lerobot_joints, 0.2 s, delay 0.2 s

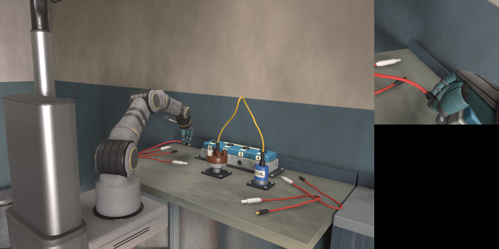R joints -28 52 -15 58 21 30 5, 665 248 77, 3 20 -98, 99 13 5, 8, tips 13 31 103, 17 52 104, 4 52 105. Torso joints 518. Base. Camera -480 -706 463, 76 62 -19, 64 -77 1
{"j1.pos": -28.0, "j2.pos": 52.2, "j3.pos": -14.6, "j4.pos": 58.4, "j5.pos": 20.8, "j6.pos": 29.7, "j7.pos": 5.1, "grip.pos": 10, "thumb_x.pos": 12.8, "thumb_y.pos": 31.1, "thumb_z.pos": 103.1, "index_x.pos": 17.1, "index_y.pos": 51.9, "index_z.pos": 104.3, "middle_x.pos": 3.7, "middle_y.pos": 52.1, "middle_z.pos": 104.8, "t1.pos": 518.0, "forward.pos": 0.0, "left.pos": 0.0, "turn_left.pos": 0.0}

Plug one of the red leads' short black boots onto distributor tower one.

{"j1.pos": -30.1, "j2.pos": 53.6, "j3.pos": -20.8, "j4.pos": 56.7, "j5.pos": 24.8, "j6.pos": 27.0, "j7.pos": 24.1, "grip.pos": 0, "thumb_x.pos": 14.0, "thumb_y.pos": 43.5, "thumb_z.pos": 98.2, "index_x.pos": 17.4, "index_y.pos": 43.7, "index_z.pos": 101.5, "middle_x.pos": 3.9, "middle_y.pos": 46.5, "middle_z.pos": 102.7, "t1.pos": 518.0, "forward.pos": 0.0, "left.pos": -0.1, "turn_left.pos": 0.0}
